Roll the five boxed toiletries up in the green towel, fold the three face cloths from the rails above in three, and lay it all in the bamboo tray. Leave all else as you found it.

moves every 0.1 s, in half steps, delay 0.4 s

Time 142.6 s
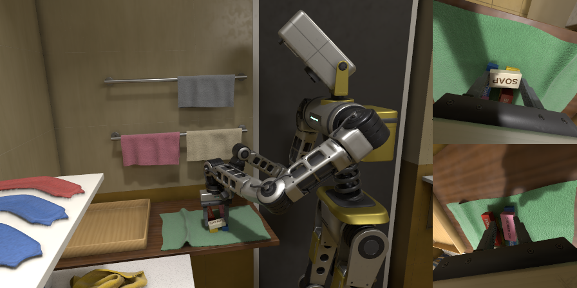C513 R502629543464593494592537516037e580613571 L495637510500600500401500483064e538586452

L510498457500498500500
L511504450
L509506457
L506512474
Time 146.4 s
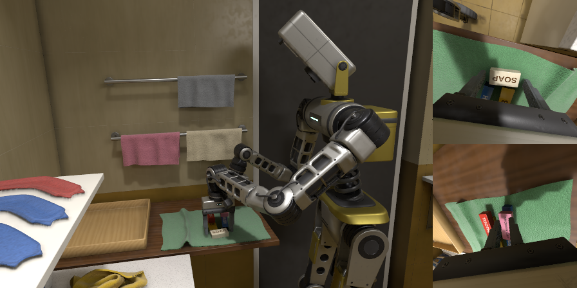C513 R504629543464593494592537516018e582613571 L498639499500600500402500483080e541589442

R512538483501500498500 L521486503498500509494
R509540484501500496500 L534492504497500513500
R506534488501500496500 L541494507497500513495
R494520493 L543498509
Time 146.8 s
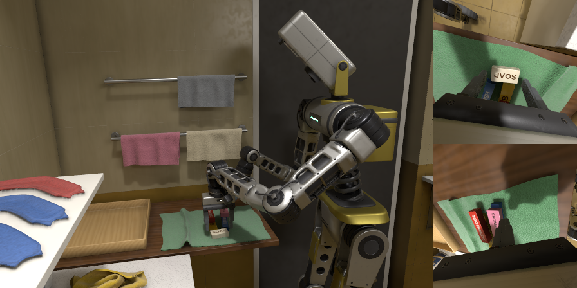C513 R511633540464593494592537516000e589614571 L498635499499600500401499483075e541588441

R485508495 L537500508499500504494
R474502496e478500485 L532502507499500504500
R470500495 L530502505499500504495
R470500493 L530502505
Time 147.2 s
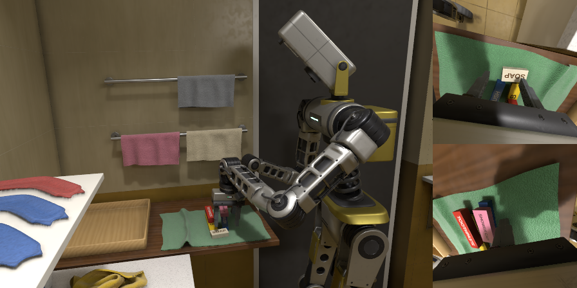C513 R512640537466594494593534516000e591614570 L505633500491600498402491484064e543590439

R472500494 L528502506500500502495
R481500496 L528502506
R492498500 L530504505499500502495
R514494509 L539508507500500500500
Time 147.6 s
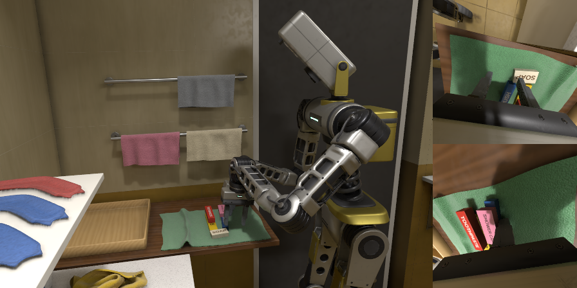C513 R506640536466594494593534516000e587614568 L512634501488599498402487483053e546593438

R535490517500500498514 L547512510501500496495
R553492525502502491500 L550514511501500494500
R561494531503502485525 L546514512502500491497
R561498535502500483500 L539514509502500489500
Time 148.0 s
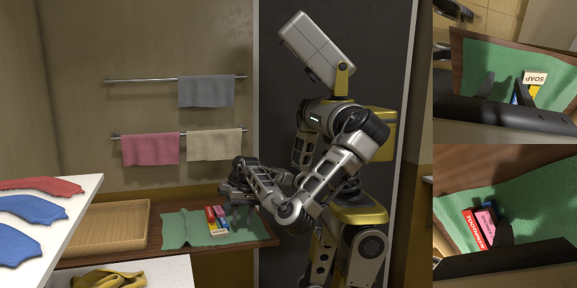C513 R503640536466594494592534516000e583614567 L519634503486599497402486483043e548595437

R560500535502498483507 L532512505502500489500
R548500530503500487500e527498512 L524508505500500492500
R536500522502500491500 L515506503501500496500
R519500510
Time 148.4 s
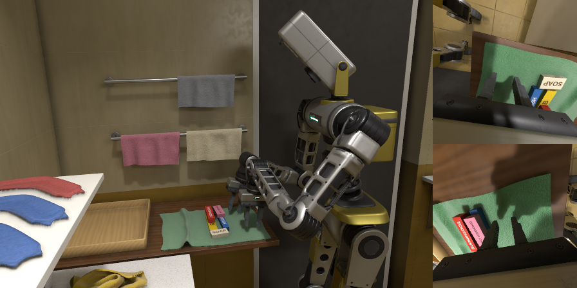C513 R515639541473596496595528516027e589614571 L529637505492600499402491483035e552598438

R505500503501500498500
R500500500
hold
hold
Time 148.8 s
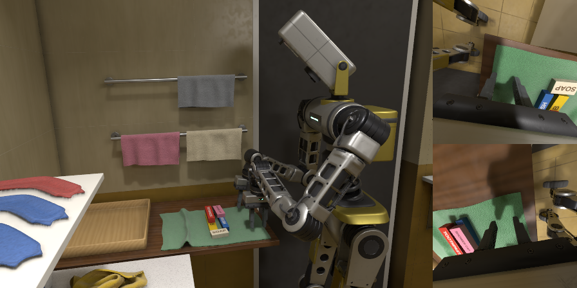C513 R524639547481598497597520517034e595614574 L533639506496600499401496483035e554600438

Re491496525
Re481490550
Re477484559
Re474482557
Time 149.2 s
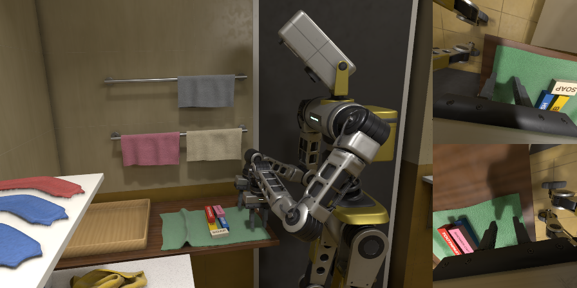C513 R524638547481598497597519517034e595614574 L533639506496600499401496483035e554600438

Re473480553
hold
hold
hold
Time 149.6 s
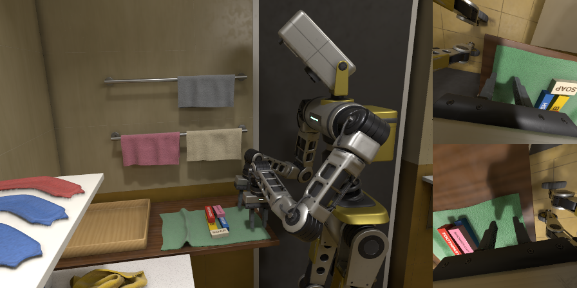C513 R524638547481598498597519517034e591611585 L533639506496600499401496483035e554600438

R502504500499500496500 L502502500500500498500
R504506501500500492500 L502504501
R509508502502500489500 L504506501501500498500
R511508504501500487500 L504508501501500496500
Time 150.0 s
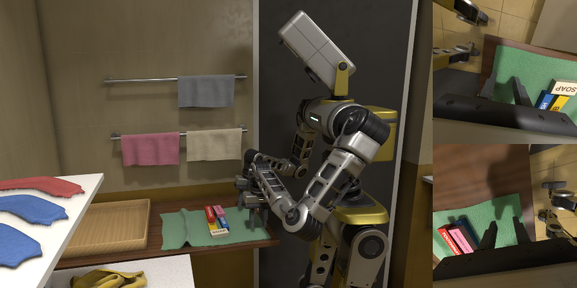C513 R524638547481598497597519516034e589610589 L533639506496600499401496483035e554600438

R511510504501500485500 L504510499
R509508504501500485500 L504508501500500498500
R509506502502498489500 L504506501500500498500
R506504501503498493500 L502504501501500498500
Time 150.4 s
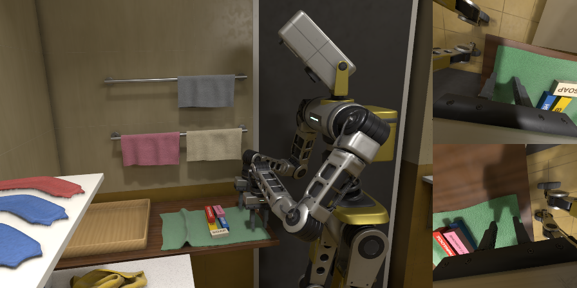C513 R526640547489599498598512517034e587610588 L534640506498600500401498483035e555600438

R502504500501500496500
R500502500
hold
hold
